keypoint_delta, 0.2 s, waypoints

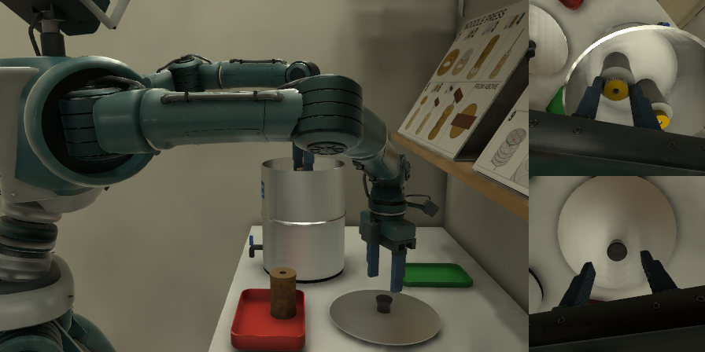R 221 364 793, 0 100 0, 36 0 -93, 62. L 85 191 1004, 0 100 0, -40 0 92, 37. Base. Camera 448, 0 20 98, 100 2 0

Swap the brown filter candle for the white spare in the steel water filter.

R500500500 L501500500476500480522500517 B500500500
